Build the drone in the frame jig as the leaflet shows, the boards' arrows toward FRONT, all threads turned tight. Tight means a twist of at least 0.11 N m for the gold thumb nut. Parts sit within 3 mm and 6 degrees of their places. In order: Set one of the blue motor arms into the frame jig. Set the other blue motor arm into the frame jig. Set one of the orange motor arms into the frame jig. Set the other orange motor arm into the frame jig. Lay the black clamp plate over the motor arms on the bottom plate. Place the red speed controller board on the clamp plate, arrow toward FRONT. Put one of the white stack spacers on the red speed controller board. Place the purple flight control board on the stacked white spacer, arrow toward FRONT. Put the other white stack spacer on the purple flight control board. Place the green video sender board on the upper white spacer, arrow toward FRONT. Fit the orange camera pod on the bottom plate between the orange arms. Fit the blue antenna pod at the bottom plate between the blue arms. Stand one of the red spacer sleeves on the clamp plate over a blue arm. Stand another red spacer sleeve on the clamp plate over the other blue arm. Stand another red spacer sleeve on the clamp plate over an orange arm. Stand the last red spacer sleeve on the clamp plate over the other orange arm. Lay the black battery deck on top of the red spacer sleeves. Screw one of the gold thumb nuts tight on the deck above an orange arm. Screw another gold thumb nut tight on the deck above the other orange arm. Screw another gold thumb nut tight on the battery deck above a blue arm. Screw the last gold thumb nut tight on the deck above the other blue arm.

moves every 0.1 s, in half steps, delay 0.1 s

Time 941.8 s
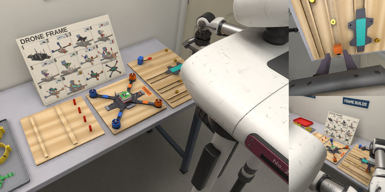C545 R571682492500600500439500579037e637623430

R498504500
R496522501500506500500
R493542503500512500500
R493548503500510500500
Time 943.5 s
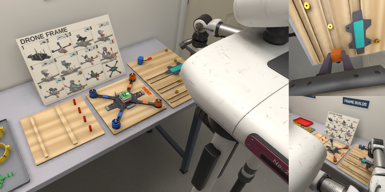C545 R566682491500600500444500583027e636624431

R399474444
R386492437498500502500
R384498435
R386500435
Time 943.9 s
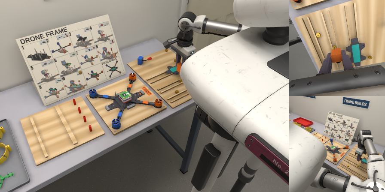C545 R543677478500600499444500583027e625617441

R386500435500498502500
R384500435499498504500
R386500435
R388500436
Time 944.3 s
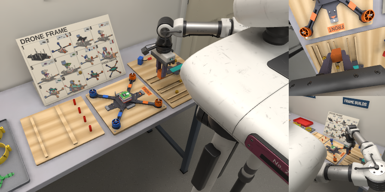C545 R519677465499600499443500582027e610613452

R396502439e406512553
R414508451498500502500e418526545
R434516463e437522533
R463532481
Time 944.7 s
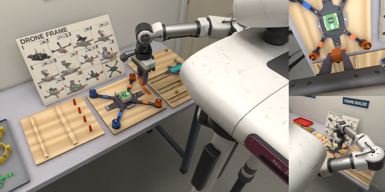C545 R501678454498600498443501582027e593616461

R483544491
R498546498
R500536500
R500520500
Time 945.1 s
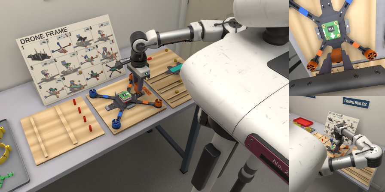C545 R499686453498600498443500582027e590619463

R500508500
hold
hold
hold
hold
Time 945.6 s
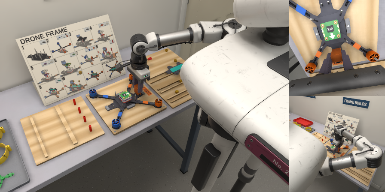C545 R499688453498600498443500582027e590620463

R500504502502500500500
R500508502
R500512500
R500512500
R500512500
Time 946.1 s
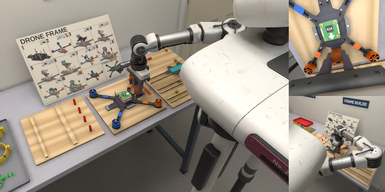C545 R499690454498600499443499582027e590621463

R500512500
R500512500
R500510500
R500508500
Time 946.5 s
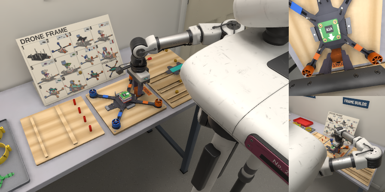C545 R499692454498600499443500582027e590621464

hold
R500500500
hold
hold
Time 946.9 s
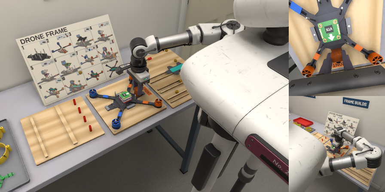C545 R499692454498600499443500582027e590621464

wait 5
R500502500
hold
hold
R500506500
R500508500
hold
R500500500
hold
hold
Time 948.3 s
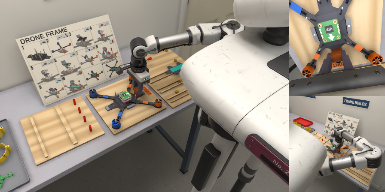C545 R499692454498600499443500582027e590621464

hold
hold
hold
R500500500500500500510
R500502500500500500508
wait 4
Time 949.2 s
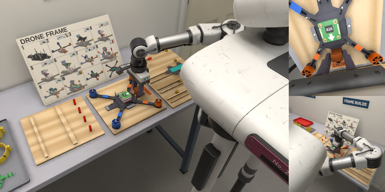C545 R499692454498600499443500582035e590621464

R500498500
R500484500
R500460502
R499446514500506500500
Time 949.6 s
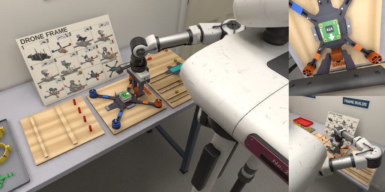C545 R499690453498600499443500582035e590621464

R499444535500516500500
R501458569500534500500
R504474607500552498503
R503490633498564498500
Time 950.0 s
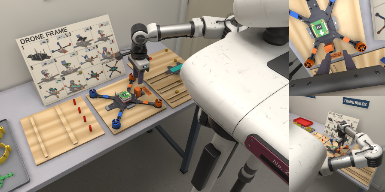C545 R499679466498600499462500593035e591616462

R503498641498568498500
R503502643500570498500
R503502641502570498500
R503502631502564498500
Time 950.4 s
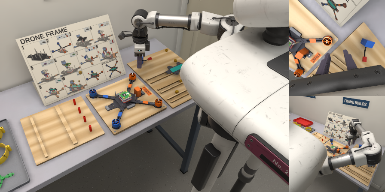C545 R500679495499600499510501599038e586617464

R502502615502556498500
R501502590502544498500
R500502561502530498500
R499502535502516500500
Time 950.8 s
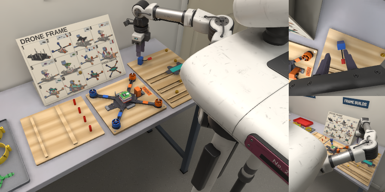C545 R501679514500600499541501591038e578619466

hold
hold
hold
R500504500
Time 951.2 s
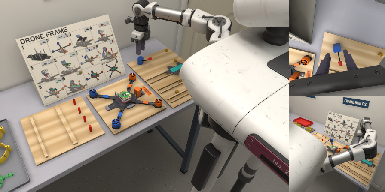C545 R501679516499600500543501590038e577619466

R500522500
R500542500500502500500
R502554500
R502554500
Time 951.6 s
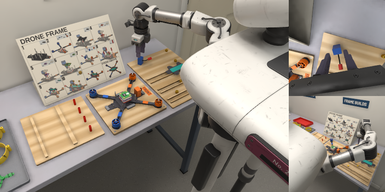C545 R501686516499600500544500590038e577622467

R500546498
R500536498500500500481
hold
R500506500
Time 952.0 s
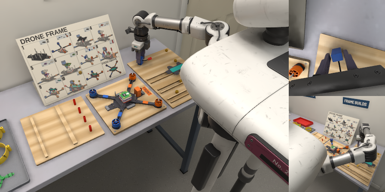C545 R501694515499600500544501590038e578626467

hold
hold
hold
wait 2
R500478500
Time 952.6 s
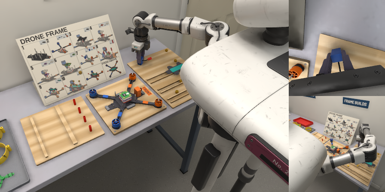C545 R501694516499600500544501590027e578626467

R499454496500504500500
R493432482500514500500
R487428463500528500500
R476440434500548500500
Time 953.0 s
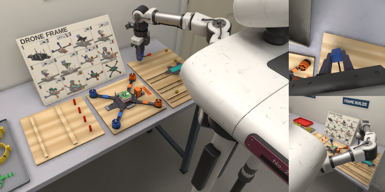C545 R500682512499600500553501585027e578619466

R469462408498568500500
R462482389498580500500e503478493
R457494382498588498500e500500500
R456500378500592500500e489506504
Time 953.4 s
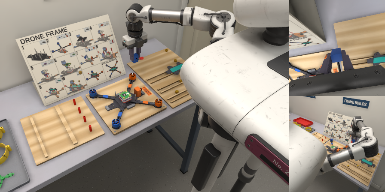C545 R494677494499600500584500554027e579613464

R456502378500592500500e481506504
R456500378500592500500e471502505
R456500378498592500500e462506507
R456500378498592500500e452500505
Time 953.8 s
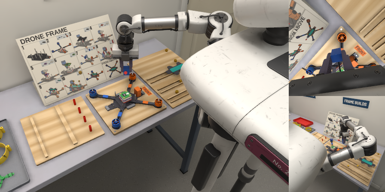C545 R484677470500600501600500493027e576614465

R458500378500592500500e445484498
R461500385500586500500e442488497
R463502395500578500500e441498499
R471510419500564500500e449504500
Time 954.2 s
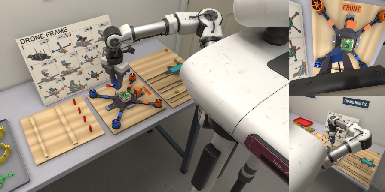C545 R475677443501600501573500432027e562612465

R479518441500548500500
R488532467500526500500
R494542487
R500544500
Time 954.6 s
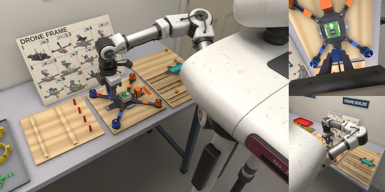C545 R472683435501600501557500418027e556613465

R500536500
R500520500
hold
hold
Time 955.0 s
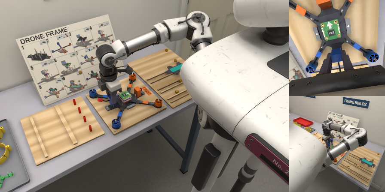C545 R472688435501600501557500418027e555615466

hold
R500500498
R500502498500502500500
R500506498
R500508498
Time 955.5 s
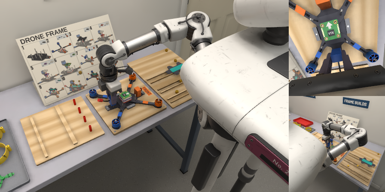C545 R472688435501600501556500417027e555615466

R500512498
R500512500
R500512500
R500510500
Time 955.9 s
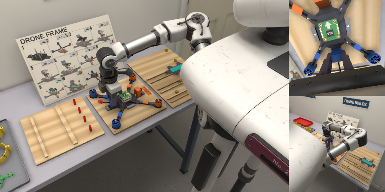C545 R472691435501600501556500417027e555616466

R500510500
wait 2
R500502500500500500510
R500502500500500500508
hold
